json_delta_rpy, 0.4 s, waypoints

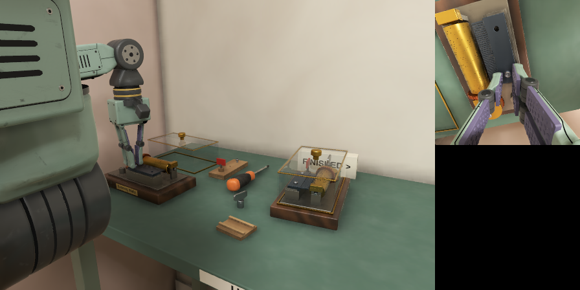R 633 264 899, -1 0 -100, -93 37 1, 13. Base. Camera 80 -282 1143, 84 47 -28, 48 -88 -3

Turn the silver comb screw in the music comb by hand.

{"arm": {"position": {"x": -6.2, "y": -0.4, "z": 0.5}, "rotation": {"roll": 0.1, "pitch": -0.2, "yaw": 56.4}}}
